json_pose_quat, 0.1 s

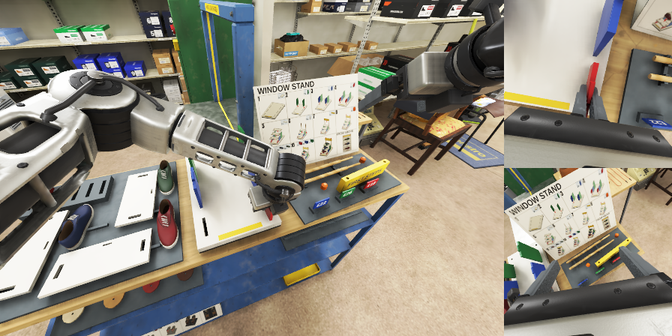R 467 -279 1181, 68 1 -73, 1 -100 0, 110. L 416 -38 911, 33 11 -94, 34 -94 1, 7. Base. Camera 122 0 1337, 72 0 -69, 1 -100 0
{"right": {"position": [0.467, -0.279, 1.181], "rotation": [0.002, -0.930, -0.002, -0.368], "gripper": 0.110}, "left": {"position": [0.416, -0.038, 0.911], "rotation": [0.027, -0.970, -0.169, -0.172], "gripper": 0.007}, "base": [0.000, 0.000, 0.000]}

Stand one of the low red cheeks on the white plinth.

{"left": {"position": [0.416, -0.037, 0.911], "rotation": [0.028, -0.970, -0.169, -0.172], "gripper": 0.026}}
